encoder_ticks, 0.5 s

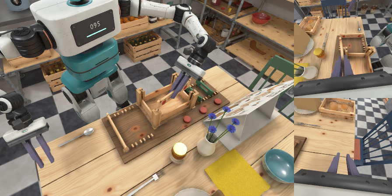R joints 82 116 -110 142 -142 49 61, 331 -448 125, 56 -15 -82, -26 -97 0, 27. L joints 80 44 -80 84 -62 71 -62, 510 103 207, -7 -64 -76, -99 11 0, 8. Torso joints 357. Base. Camera 774 -357 801, -43 47 -77, 73 68 1
2985,3369,795,3663,435,2601,2737,27,2964,2549,1134,3003,1341,2861,1339,8,357,0,0,2048

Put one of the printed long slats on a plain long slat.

2985,3369,795,3663,435,2601,2737,27,2935,2498,1137,2870,1357,2946,1167,0,357,0,0,2048
